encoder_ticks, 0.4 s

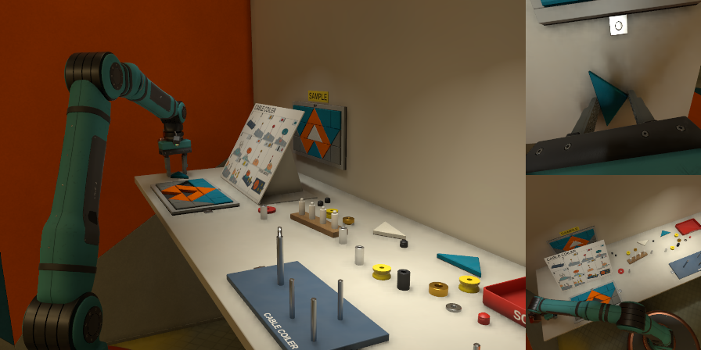R joints -39 20 89 0 71 -39, 668 488 18, 0 0 -100, -98 22 0, 51. Camera -245 -1052 389, 64 74 -22, 75 -66 -3
1606,2274,3065,2048,2853,1608,51

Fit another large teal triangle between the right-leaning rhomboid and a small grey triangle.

1609,2262,3050,2049,2880,1608,46
